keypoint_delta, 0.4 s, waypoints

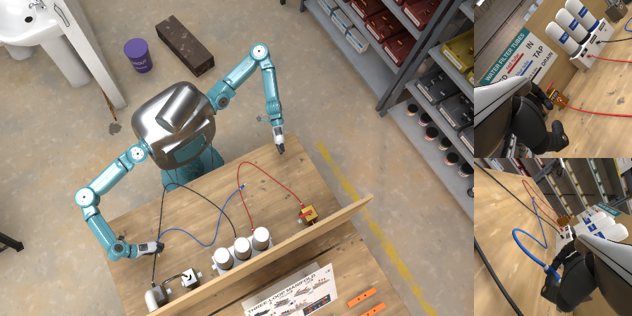R -440 1802 248, 31 94 -14, 91 -25 32, 1, tips 18 35 106, 19 57 109, 6 45 62. L 160 1718 739, 19 93 -32, -13 34 93, 14, tips 18 -27 106, 17 -67 108, 6 -43 74. Base. Camera 1897, -3 93 38, 100 3 0

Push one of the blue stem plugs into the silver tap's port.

R600543513512499514501500516t502515492i502485490m500500500 L500500500t500500501i500501500m500500499 B500500500
